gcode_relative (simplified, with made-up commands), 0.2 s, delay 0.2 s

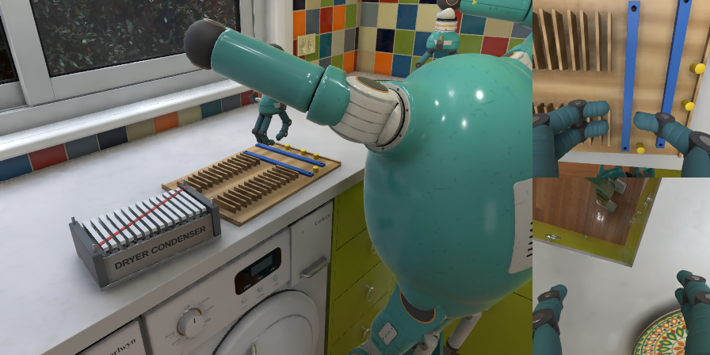R 311 -348 201, 1 1 -100, 84 54 1, 126, tips 0 -75 146, 12 74 147, -12 74 147. L 427 179 83, 0 1 -100, 26 -96 -1, 25, tips 0 22 129, 12 -20 131, -12 -20 130. Base. Camera -514 767 525, 77 -46 -45, -52 -85 -3

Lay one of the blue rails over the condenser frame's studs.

T2 G91 G1 X0.0 Y-0.5 Z0.0 A0.0 B0.0 C0.0 S24.8
